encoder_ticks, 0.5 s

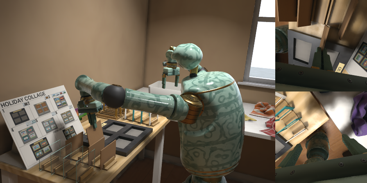R joints 158 87 -103 133 -126 156 -164, 324 -366 236, -1 0 -100, -50 -87 0, 110. L joints 120 37 -104 82 -108 117 89, 562 229 121, -23 -2 -97, 97 -8 -23, 3. Torso joints 182. Base. Camera -13 1310 605, 31 -92 -24, -94 -33 6
3843,3043,877,3567,610,3820,182,110,3417,2468,861,2976,824,3383,3064,3,182,0,0,2048

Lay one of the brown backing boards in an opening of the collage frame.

3843,3043,877,3567,612,3818,185,110,3369,2238,835,2716,887,3483,2985,0,182,0,0,2048
